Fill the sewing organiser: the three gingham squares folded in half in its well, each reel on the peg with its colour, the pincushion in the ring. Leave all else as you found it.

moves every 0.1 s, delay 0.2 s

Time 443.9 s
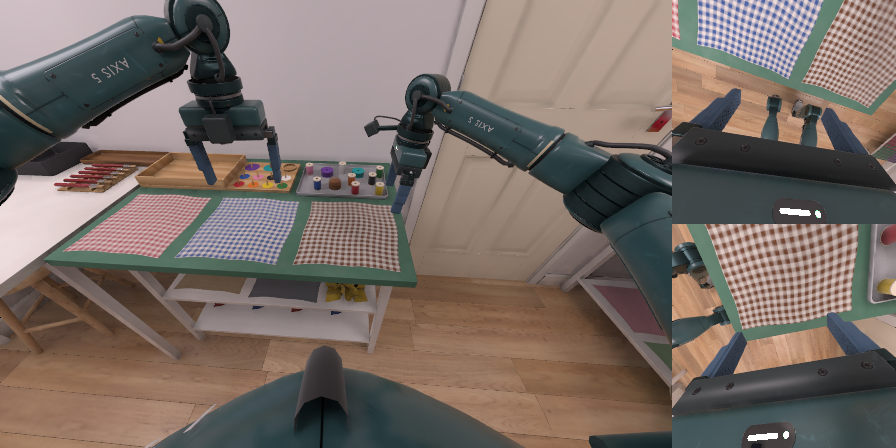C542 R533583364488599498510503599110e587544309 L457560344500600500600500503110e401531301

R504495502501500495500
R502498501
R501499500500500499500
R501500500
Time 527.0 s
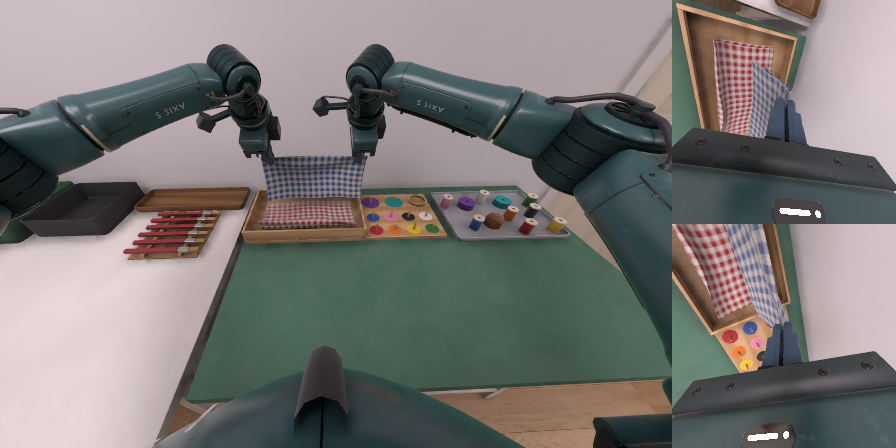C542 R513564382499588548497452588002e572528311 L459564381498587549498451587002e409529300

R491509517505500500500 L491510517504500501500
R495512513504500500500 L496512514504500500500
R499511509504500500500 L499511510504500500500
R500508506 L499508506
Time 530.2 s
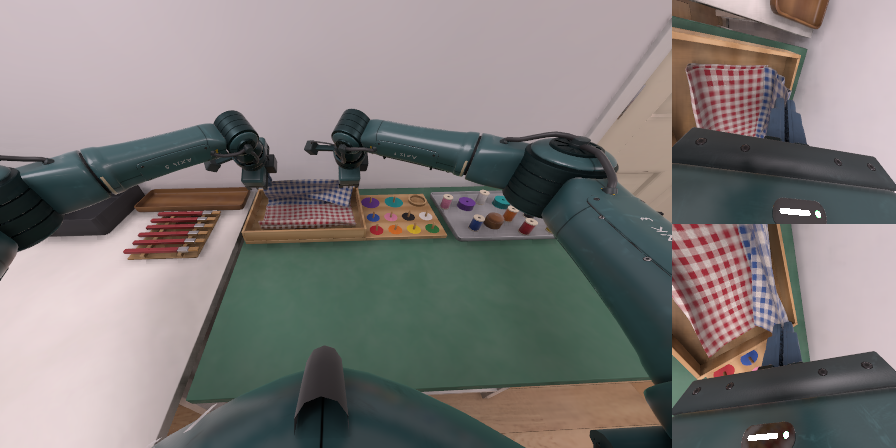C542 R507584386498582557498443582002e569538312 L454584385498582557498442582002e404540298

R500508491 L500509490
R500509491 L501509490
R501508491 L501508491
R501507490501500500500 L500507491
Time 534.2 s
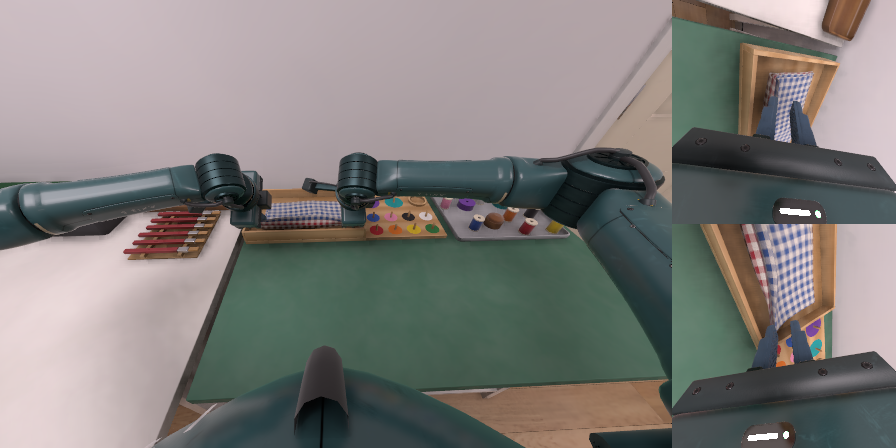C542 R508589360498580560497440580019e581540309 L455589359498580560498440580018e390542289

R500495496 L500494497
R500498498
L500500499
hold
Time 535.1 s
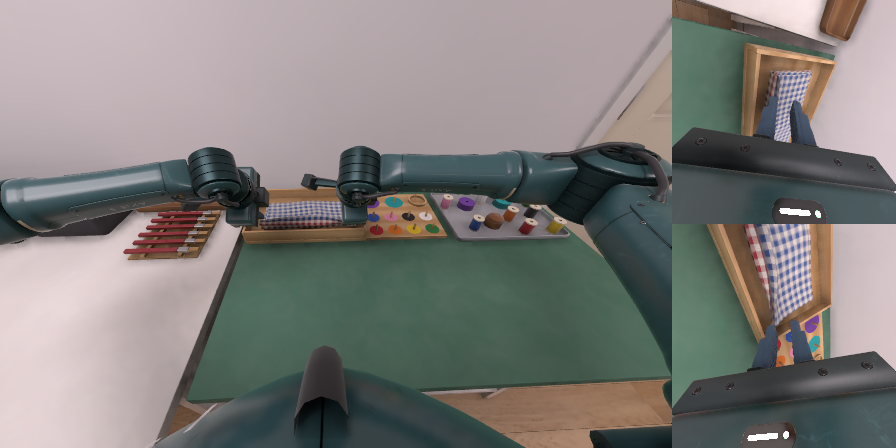C542 R508586358498580560498440580019e582538309 L455586357498580560498440580018e389540288

B501480499
B501475499
B502470499
B502468499
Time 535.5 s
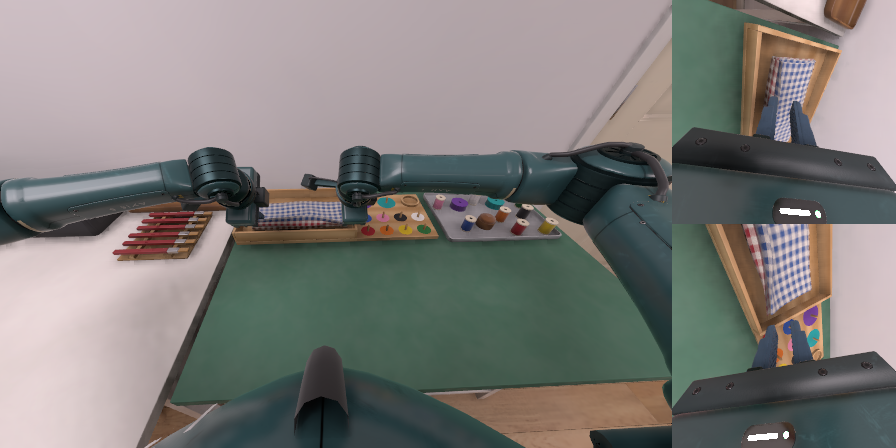C542 R510585359499580560498440580019e582538309 L456586358499580560499440580018e389540290

R500500500 B502466499
B503465500
B503466500
B502468499
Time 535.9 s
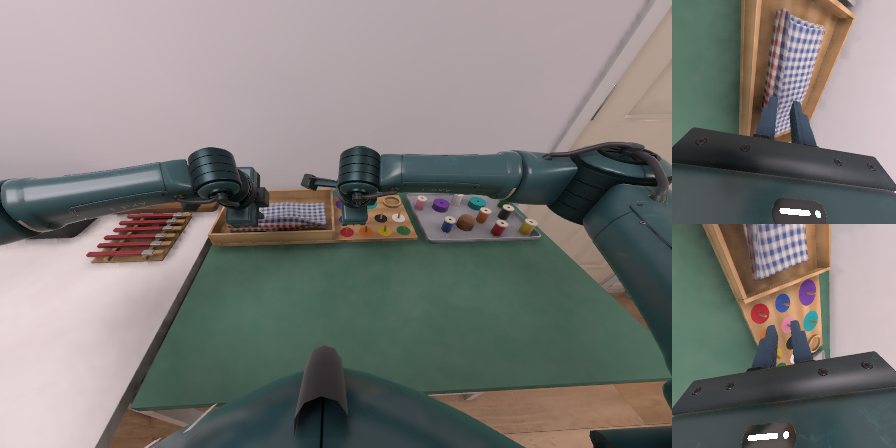C541 R509584360498580560498440580019e581536311 L456584359498580560498440580018e388538290

B501471499
B501474499
B502478499
B502483500
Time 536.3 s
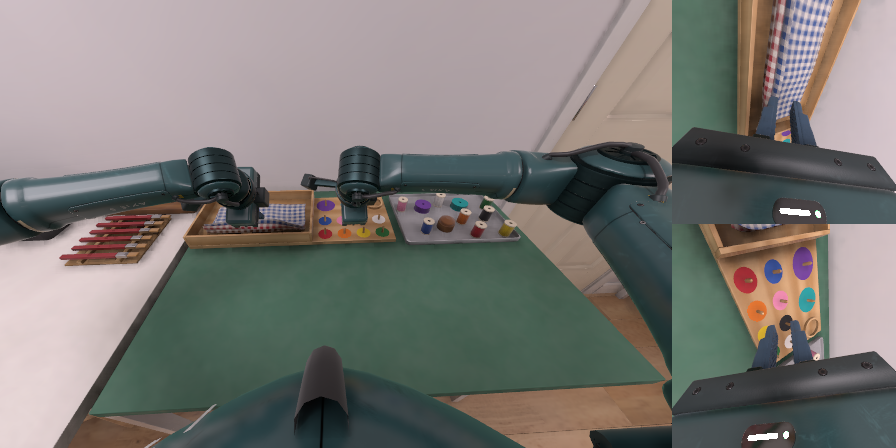C541 R514586355499580560499440580019e585538305 L460586354499580560499440580018e392540286

B501489500
hold
hold
hold
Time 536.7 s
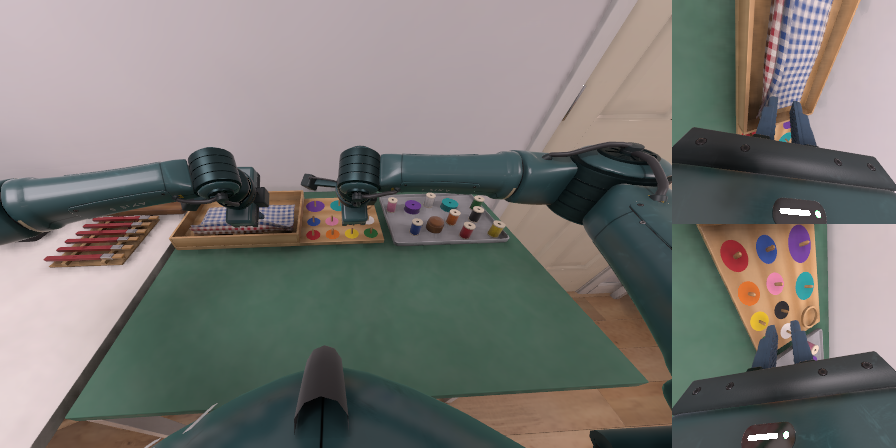C541 R506582361498580560497440580019e579535312 L453582359498580560498440580018e387537290

hold
hold
R503499501500502501523 L498499497499500500500
R507499503500505503500 L496498494498500500500
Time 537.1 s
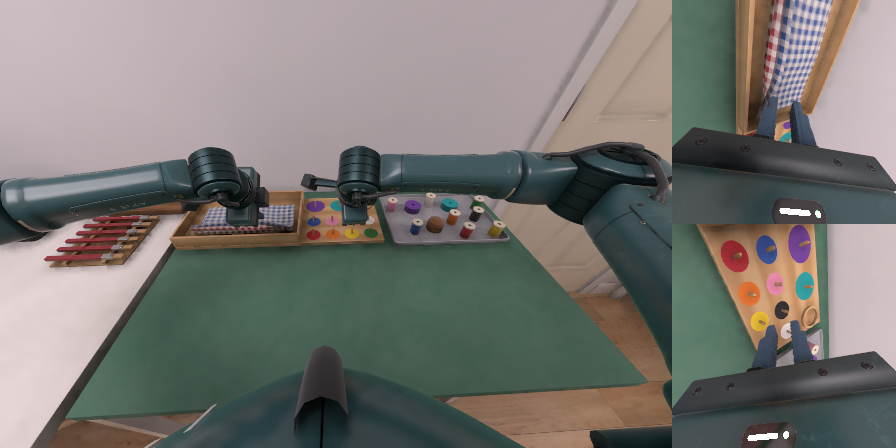C541 R506582361498580560497440580019e580535312 L452583359498580560498440580018e387537290

R511498504499507505500 L495496491498500500500
R514497506499509507500 L493495489497500500500
R517497507499511508500 L491493487496500500500
R518497507499512508500 L491493485496500500500
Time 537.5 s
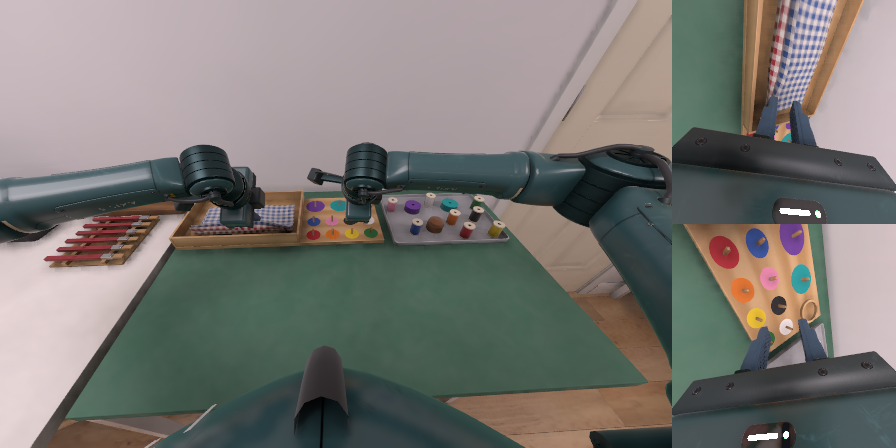C541 R509582362499580560507440580042e582535311 L451581356498582558498442582018e386536289

R518496507499513508500 L491494484495500499500
R519496508499513508500 L490494484495499499500
R519497508499512508500 L490493485496499500500
R519497507499512508500 L490493484496500500500
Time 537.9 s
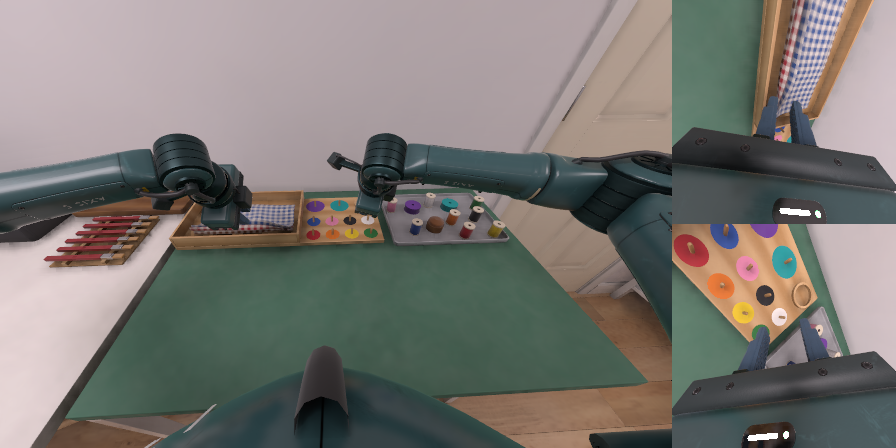C541 R517580365500581559530444577042e587537309 L446578349498585552497448585018e382535284

R519497507498512508500 L490494483495500500500
R519497508499512508500 L489494483495500500500
R519498509499513508500 L489493482495500500500
R519499510499513509500 L489494481494500500500
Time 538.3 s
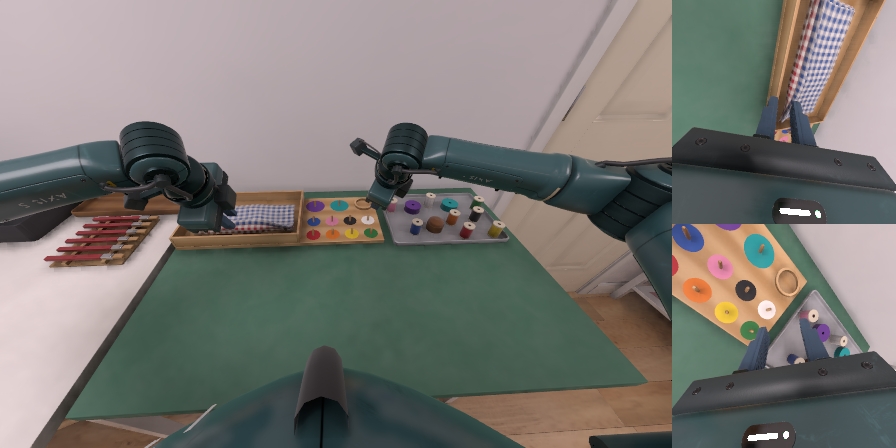C541 R526579369500582557551451571042e593538306 L442575342498589546497453588018e378533280

R520500510499512509500 L488495480494500500500
R521501510499512508500 L488496480495500500500
R521501512499513508500 L487496479495499500500
R521503513499513508500 L486497477494499500500
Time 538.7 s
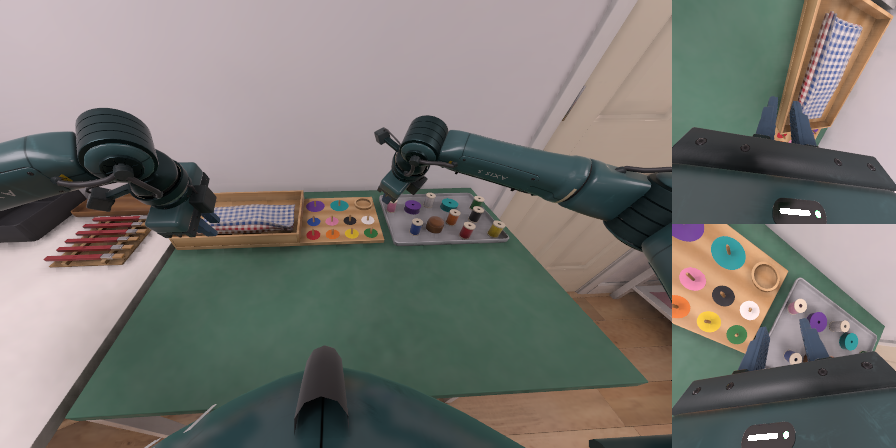C541 R535578373500583555569460560042e597540303 L436573333498592539497461592018e374532273

R523504513499512508500 L485498476494500500500
R524506514499512508500 L485498475494500499500
R524507516499512508500 L486499475494500499500
R524509517499512508500 L487501476494500500500
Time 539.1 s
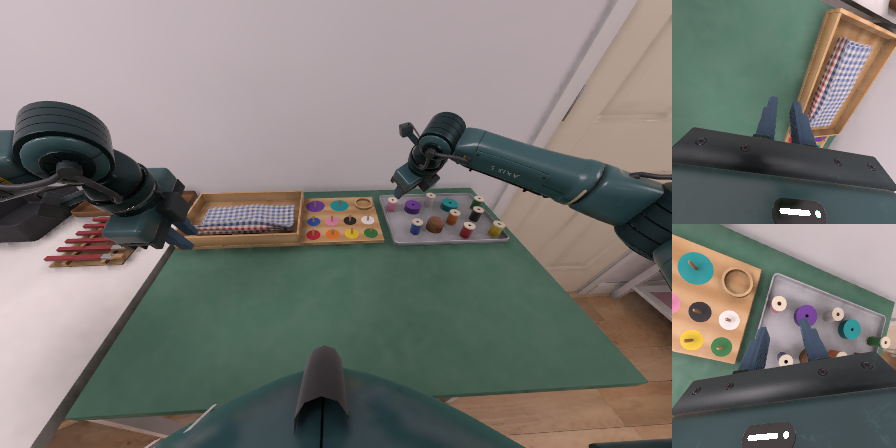C541 R545580379500584554584471546042e600541301 L430571323499595531496469595018e370532265

R525509518499513508500 L487501478495500500500
R525509518499513508500 L488500479495500500500
R524509517499512508500 L488500478495500500500
R524509517499512508500 L488501479495500500500
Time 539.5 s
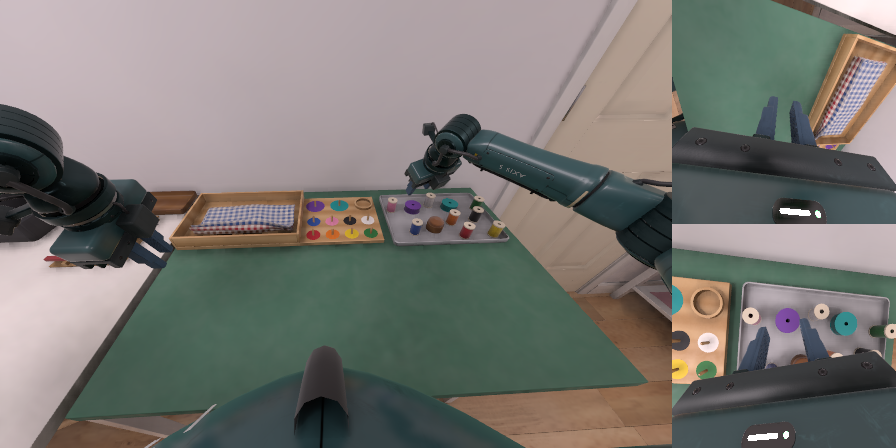C541 R556584387500586552594483528042e602544300 L424571312499597524496476597018e366533256

R523508516499511508500 L489501481495500500500
R520507515499510507500 L490500483496500500500
R516506511500508505500 L492500486497500500500
R511503508500506503500 L494500490498500500500
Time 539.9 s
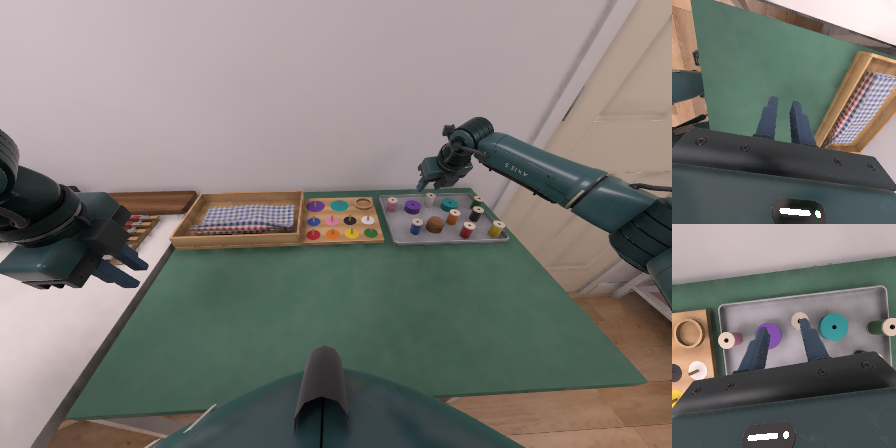C541 R567588394498587550599496511042e601546300 L419572303499599517496483599018e364534247

R506502504
L499500499
R500500500500500500500
hold
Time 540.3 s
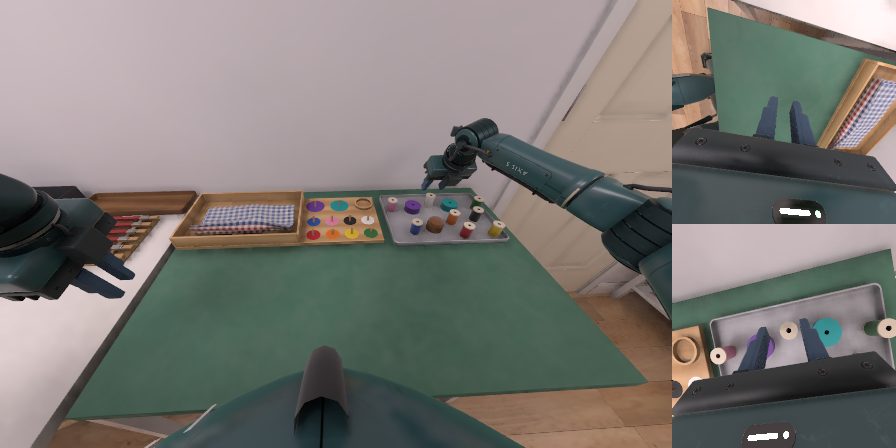C541 R571589397498587550600500504042e600547301 L417572300500599515496485599018e363535242

R500500500
R501504500
R501508500
R501513501
R501516501e500503499
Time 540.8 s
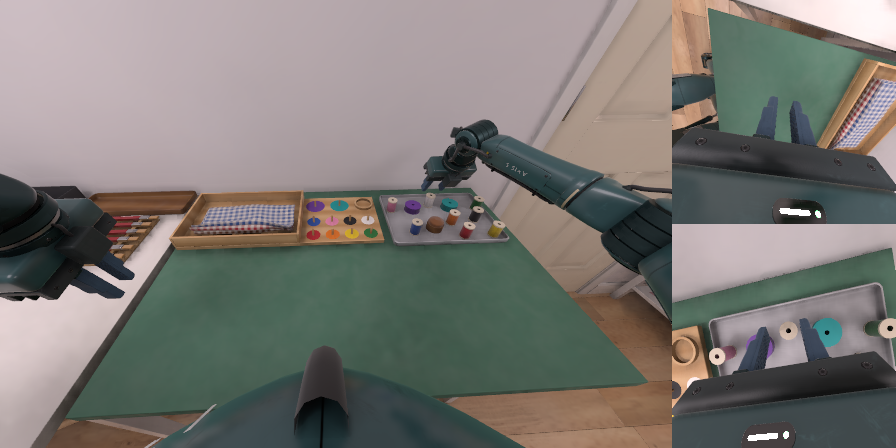C541 R571590397498587550600500504042e600547301 L417572300500599514496486599018e363535242

R501517501
R502516501
R501514501
R500510501
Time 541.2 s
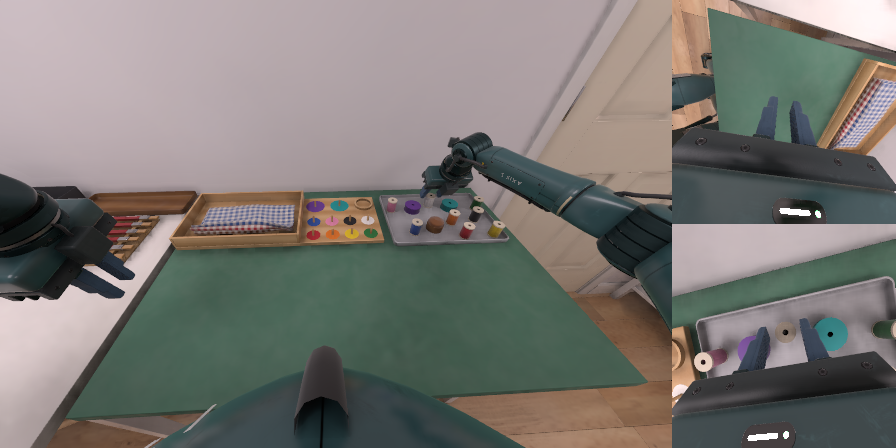C541 R571597397498587550600500504042e600549300 L417572300500599515496485599018e363535242

R500505500
hold
hold
hold
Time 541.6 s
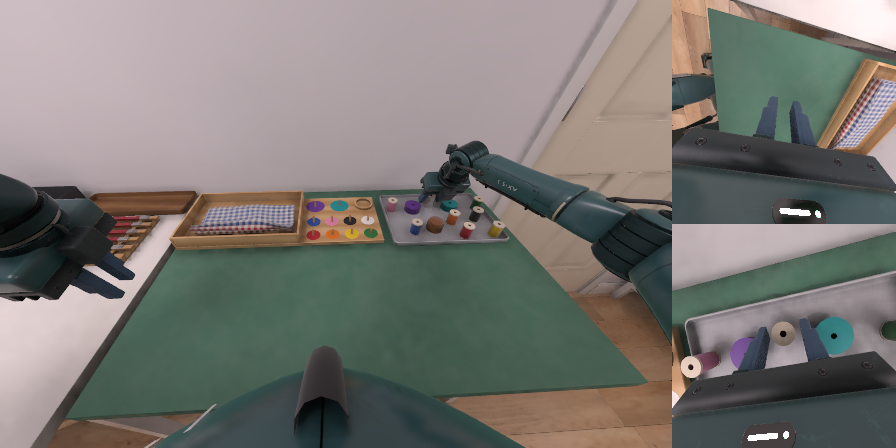C541 R572601397498587550600500504042e599551300 L417572300500599514496486599018e363535242

R500500500500500500497
hold
R500500500500500500497
R500500500500500500497
R500500500500500500497
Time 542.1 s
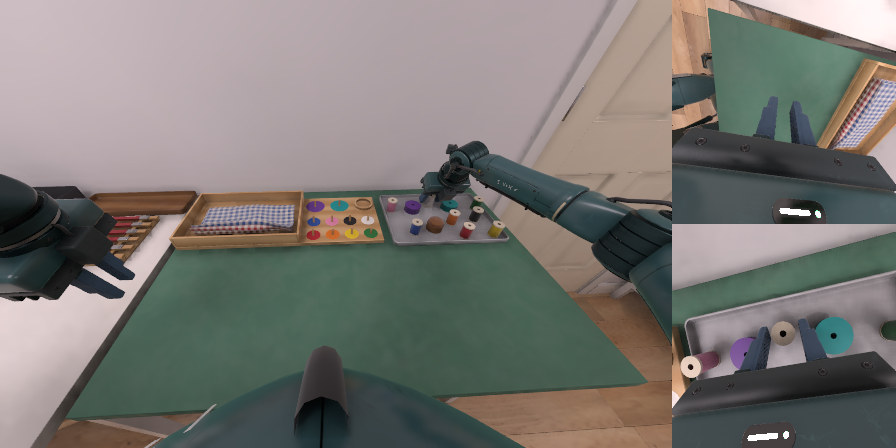C541 R572601397498587550600500504037e599551300 L417572300500599514496486599018e363535242

R500500500500500500497
R500500500500500500497
R500500500500500500497
R500500500500500500497
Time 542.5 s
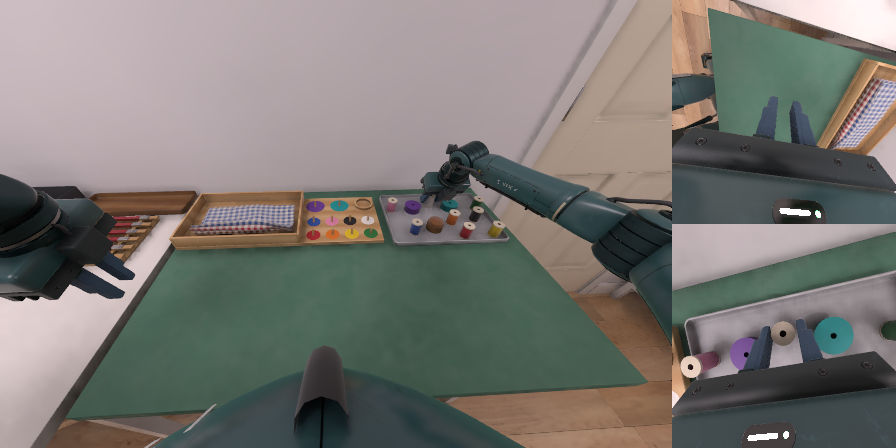C541 R572601397498587550600500504031e599551300 L417572300500599514496486599018e363535242

R500500500500500500497
R500500500500500500497
R500500500500500500497
hold
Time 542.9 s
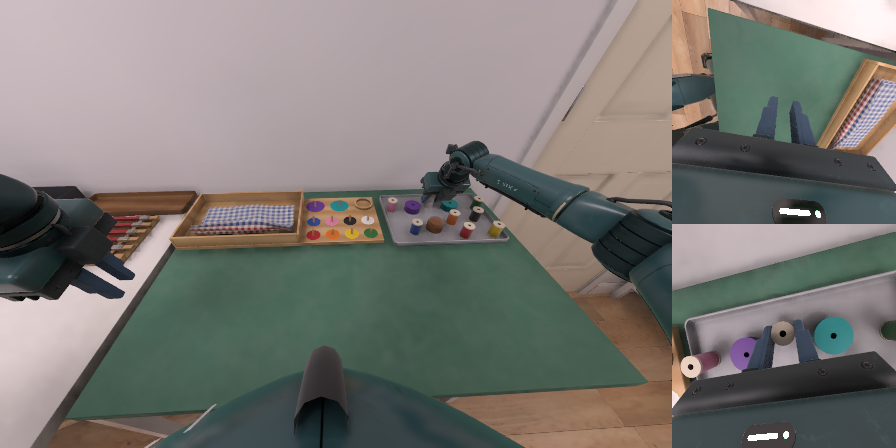C541 R572601397498587550600500504027e599551300 L417572300500599514496485599018e363535242

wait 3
R500494500
R500487500
R500479500
R499474500
R496472496
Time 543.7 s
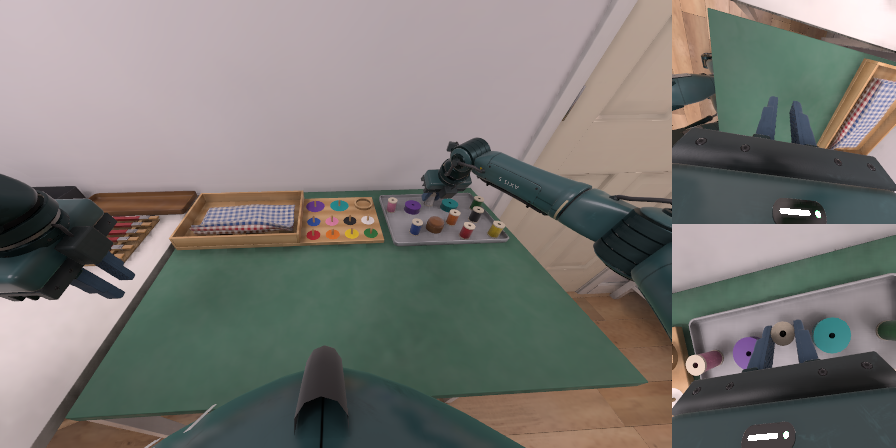C541 R572598397498587550600500504027e600550300 L417572300500599514496486599018e363535242

R490472492500499500500
R482482486
R475493482500499500500
R472500480500498500500
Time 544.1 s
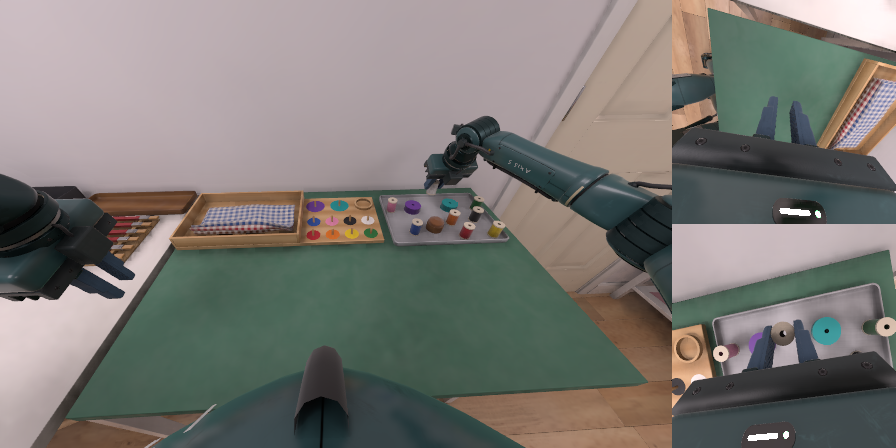C541 R570586396498587550600500505027e601545300 L417572300500599514496486599018e363535242

R472502479500498500500
R472502479500498500500
R471502479
R471502479499498500500
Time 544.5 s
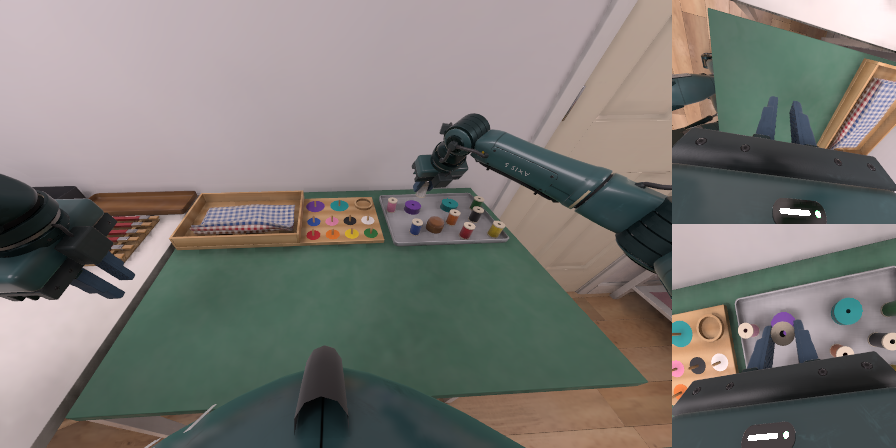C541 R558585387497586550600500507027e603545299 L417572300500599514496486599018e363535242

R471501479
R472501479500498500500
R471501479500498501500e495499504
R471502481500498500500
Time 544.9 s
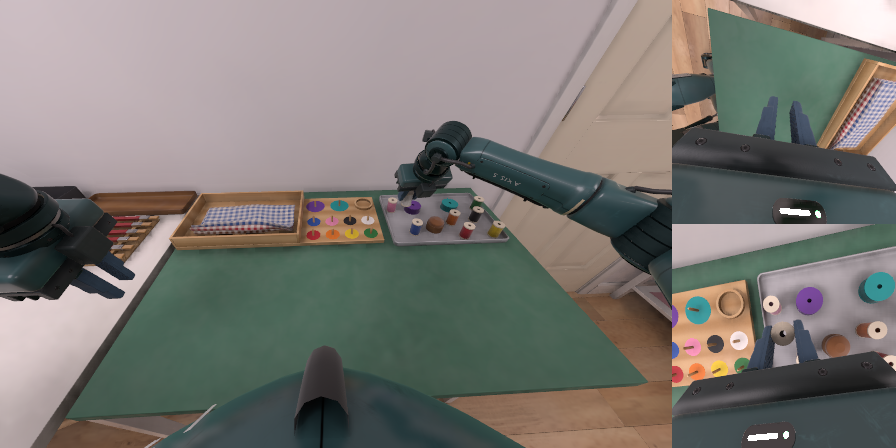C541 R545585378496587550600500510027e601546300 L417572300500599514496486599018e363535242

R470503483500498500500
R470505488
R473506494
R478505498
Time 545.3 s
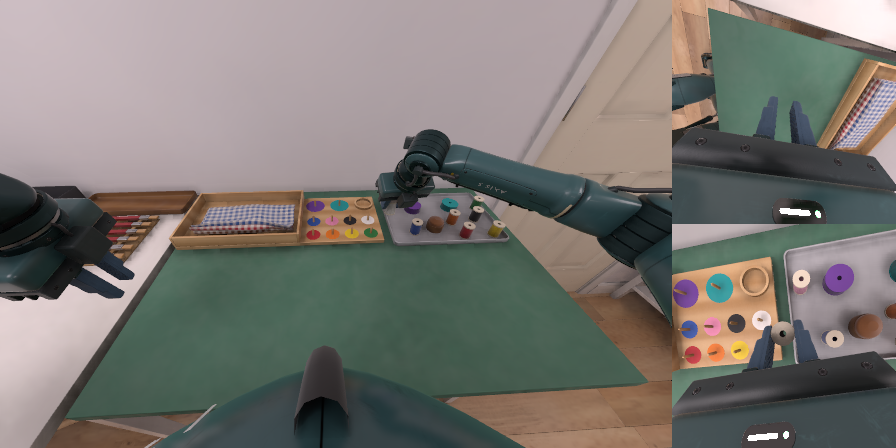C541 R532586369494586550599500513027e598546302 L417571300500599514496486599018e363535242

R485504499
R493502499
R498501500
hold
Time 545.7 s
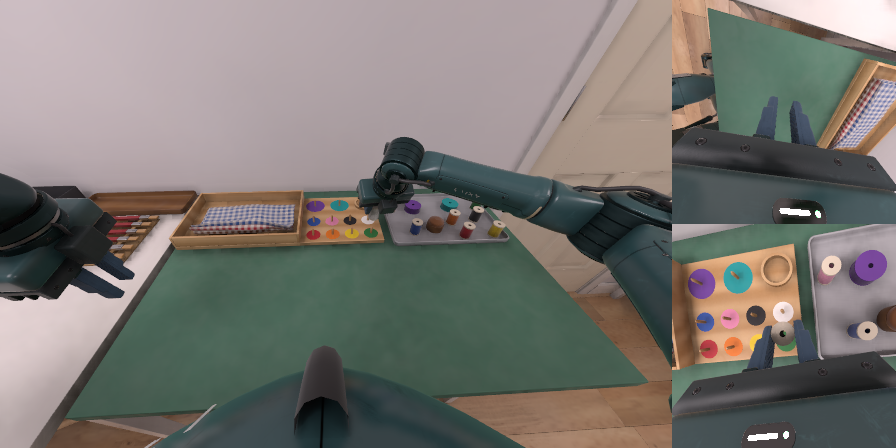C541 R522588367493587550599500513027e591548306 L417571300500599514496486599018e363535242

hold
R500500504
R500500508
R499500512
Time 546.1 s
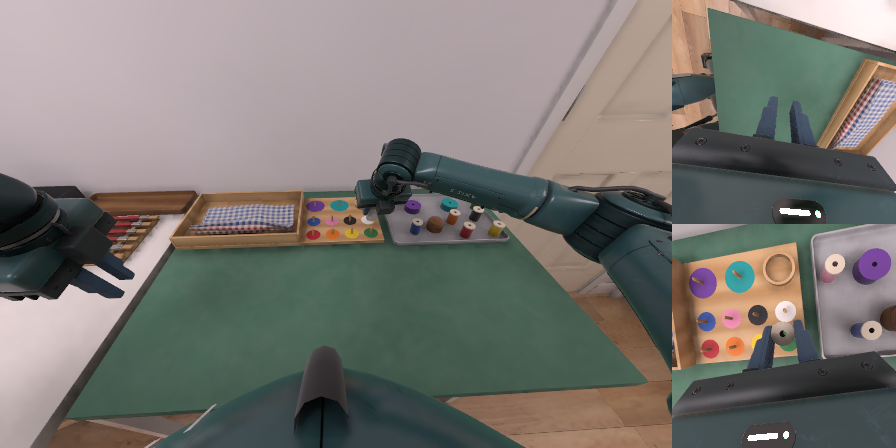C541 R521588367493587550599500513027e591548306 L417571300500599515496485599018e363535242

R499500515
R499502516
R498504514
R499507509
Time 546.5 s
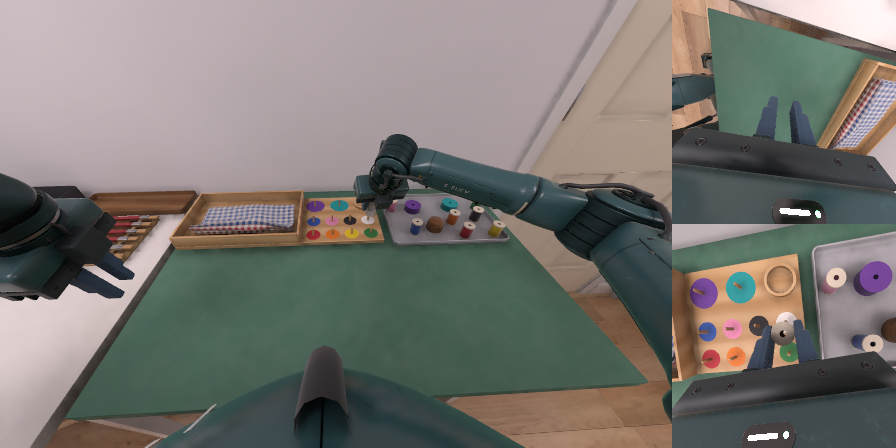C541 R521589373493587549599500513027e589548307 L417571300500599514496485599018e363535242

R500507504
R500504501
hold
hold
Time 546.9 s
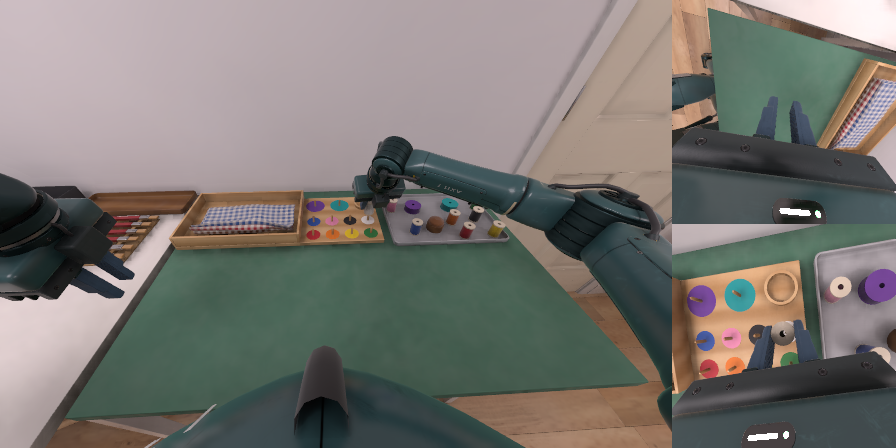C541 R521591377493587549599500513027e586549308 L417571300500599514496486599018e363535242

R500501500
hold
R500502500
R500503500
R500504500
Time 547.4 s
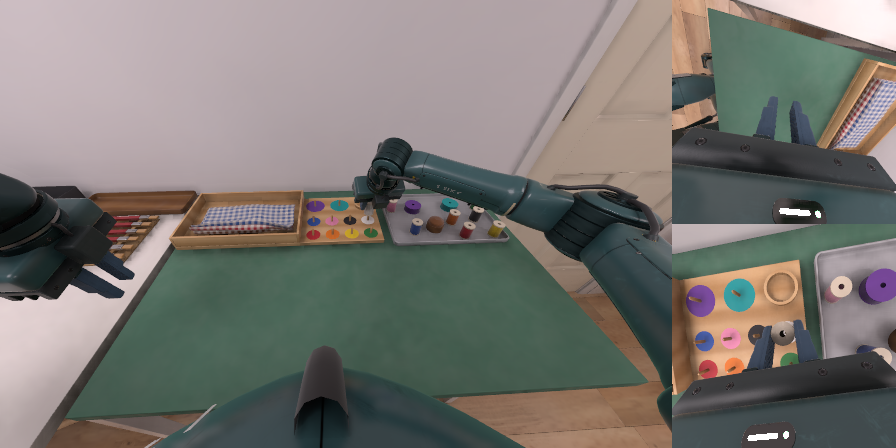C541 R521592377493587550599500513027e586549308 L417571300500599514496486599018e363535242

R500505500
R500505500
R500505500
R500505500
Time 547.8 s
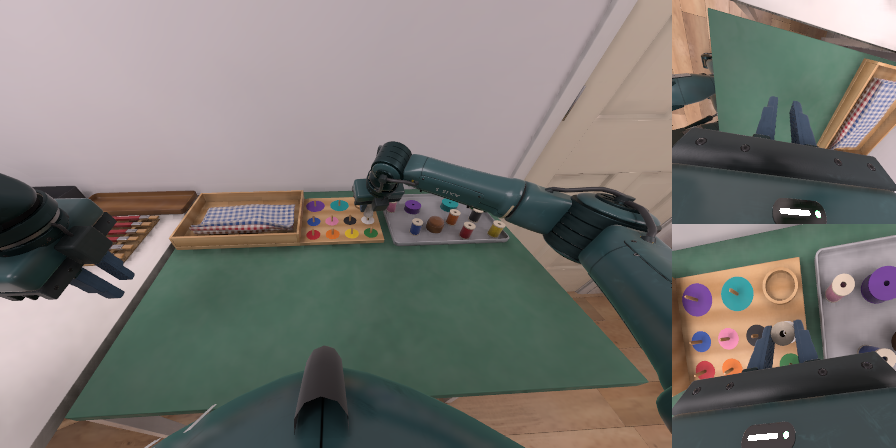C541 R521594377493587550599500513027e586550308 L417571300500599514496486599018e363535242

R500506500
R500506500
R500505500
R500504500
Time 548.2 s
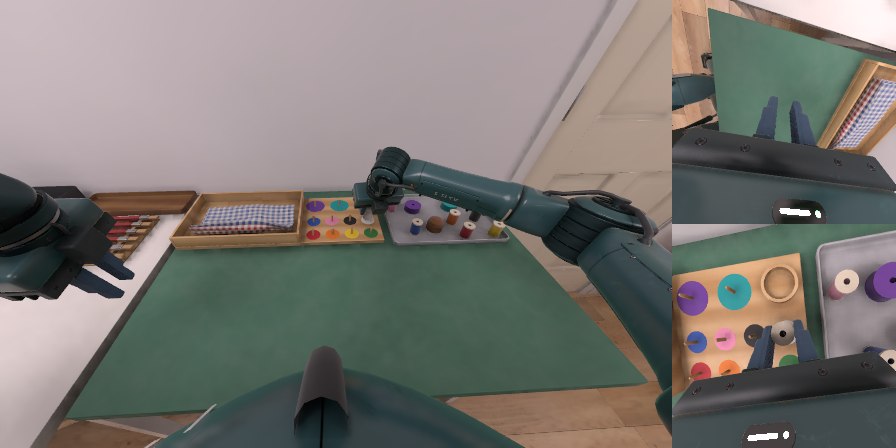C541 R521596377493587550599500513027e586551308 L417571300500599514496486599018e363535242

R500503500
R500503500
hold
hold
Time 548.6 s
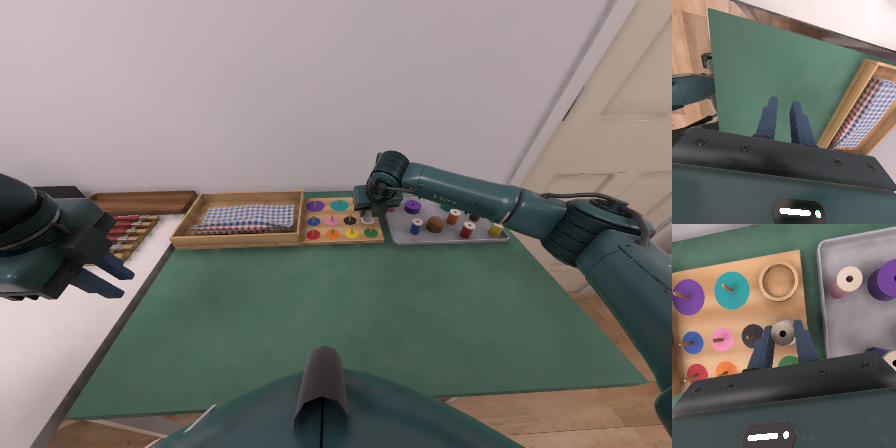C541 R521598377493587550599500513027e586552308 L417571300500599514496486599018e363535242

hold
R500500500500500500513
hold
hold
hold
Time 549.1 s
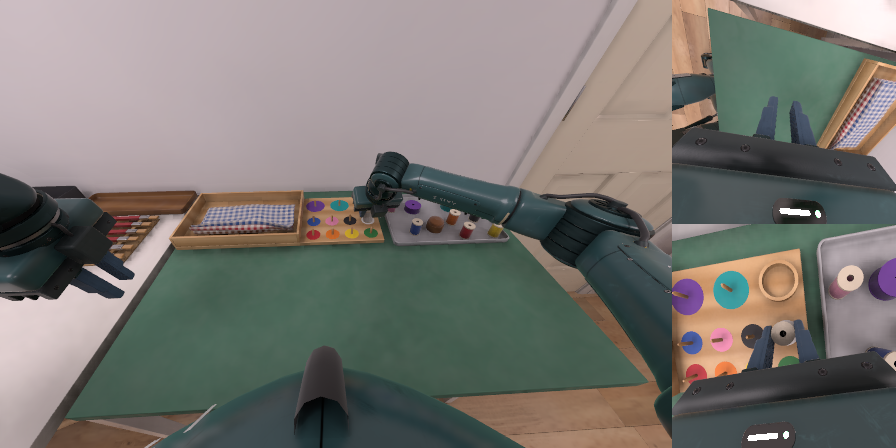C541 R521598377493587550599500513032e586552308 L417571300500599514496486599018e363535242

hold
hold
R500494500
R500487500
R500479500500500500505
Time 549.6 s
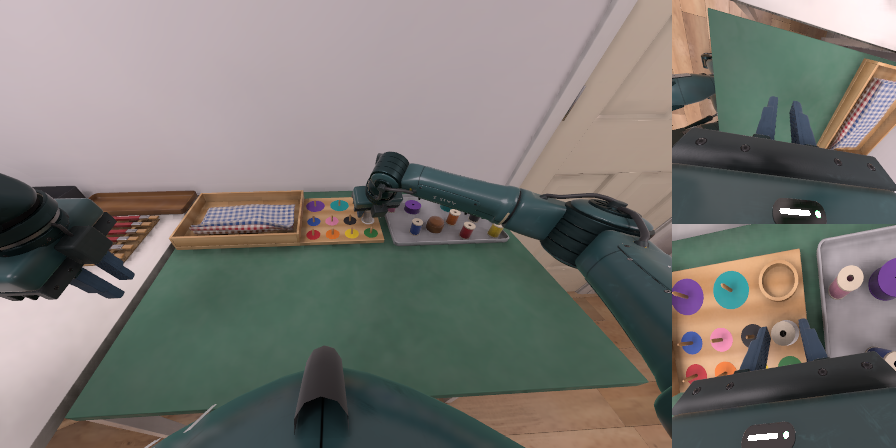C541 R521598377493587549599500513040e586552308 L417571300500599514496486599018e363535242

R503476502
R512483509500501500500
R522493516500503500497
R527499520500504500500
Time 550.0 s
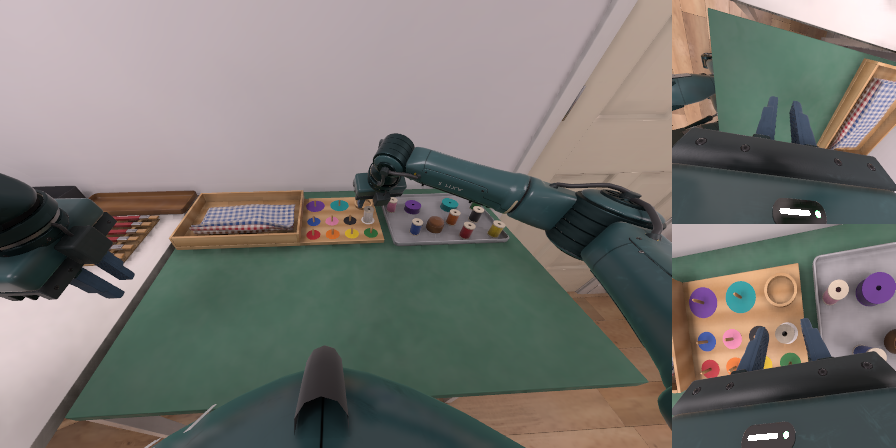C541 R522589377493587550599500513045e587549308 L417571300500599515496485599018e363535242

R527503520500504500500
R525504519500503500500e505496498
R523504517500502500500e503497499
R518502513500502500500
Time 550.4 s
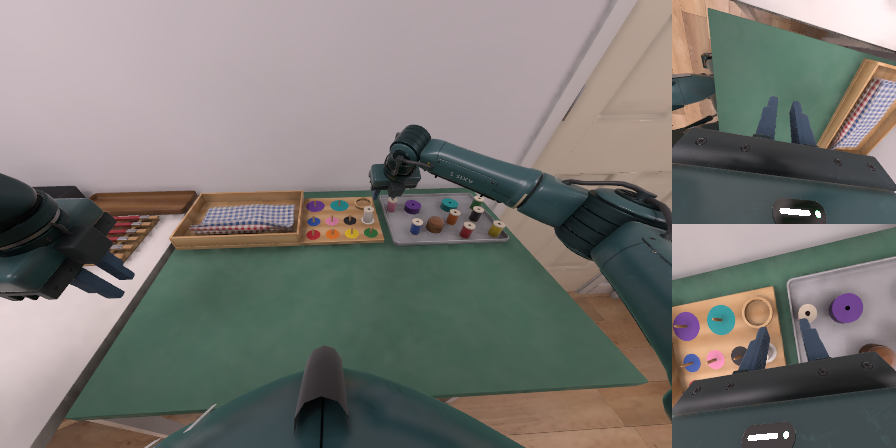C541 R533589386496587550600500507042e589548307 L417571300500599514496485599018e363535242

R513503509
R506501505501501500500
hold
R500500500
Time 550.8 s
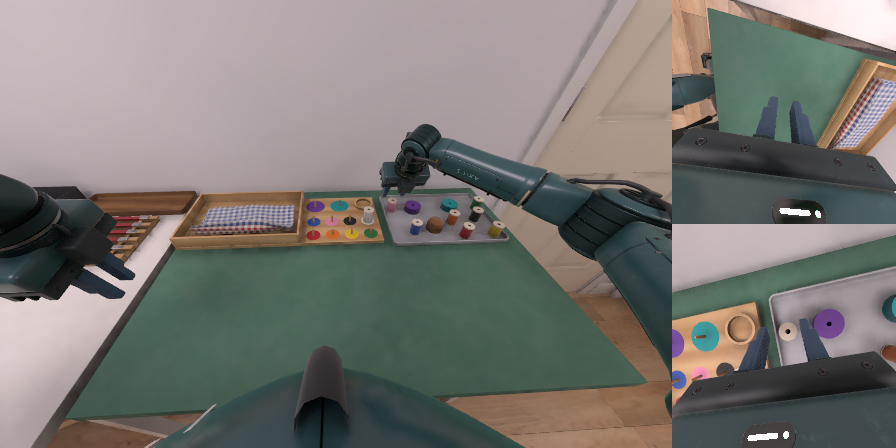C541 R541591391497587550600500505042e590547307 L417572300500599515496485599018e363535242

hold
hold
R500503500
R500507500
R500512500
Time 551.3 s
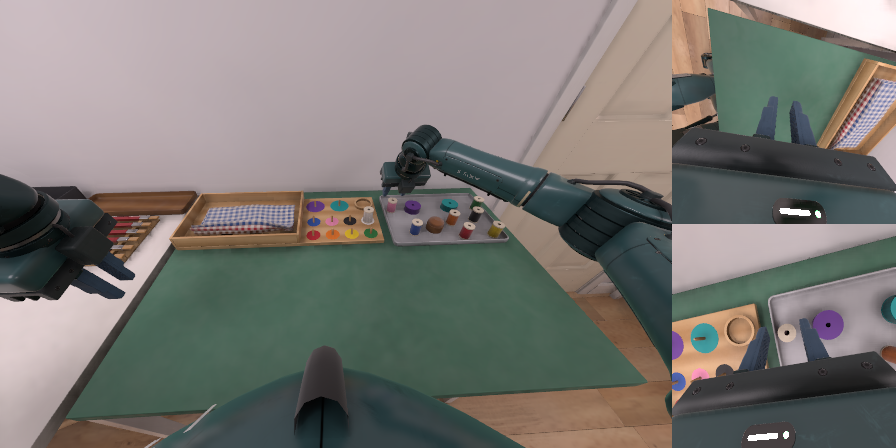C541 R541591391497586550600500504042e590547307 L417572300500599514496486599018e363535242

R500514500
R500516499
R501516499
R501512500
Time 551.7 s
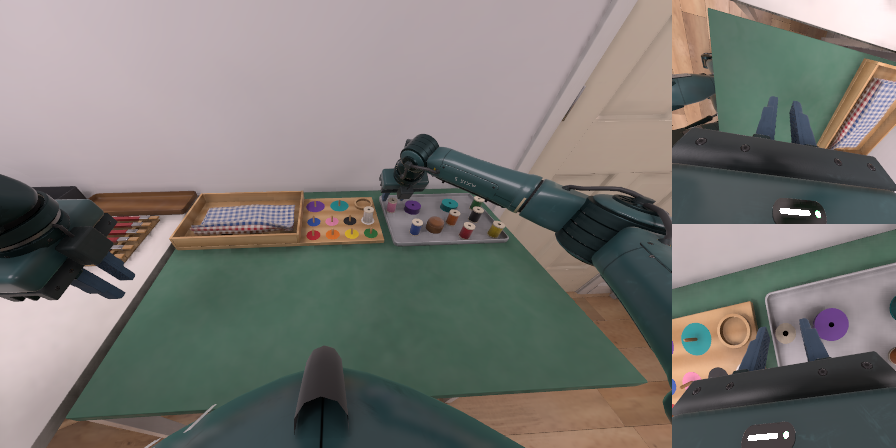C541 R541596391498586550600500504042e590549307 L417572300500599514496485599018e363535242

R500508500
R500504500
hold
R500500500
